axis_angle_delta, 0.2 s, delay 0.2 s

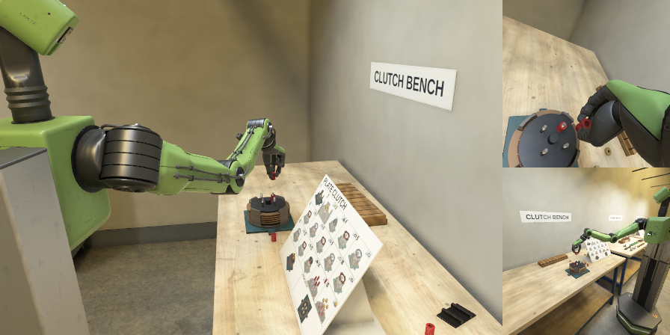R 742 -336 196, 1 0 -100, 92 -39 1, 9, tips 15 34 124, 25 57 126, 6 58 125, -10 43 56. Base. Camera -510 -504 646, 93 19 -32, 18 -98 -5

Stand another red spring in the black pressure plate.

position: 0.0 0.0 -3.2; rotation: -0.58 0.01 0.82 0.1; gripper: 0.0; thumb: 0.1 1.2 -0.3; index: -0.3 -0.9 -0.3; middle: 0.0 -0.4 -0.1; ring: 0.0 0.0 0.0
base: 0.0 0.0 0.0
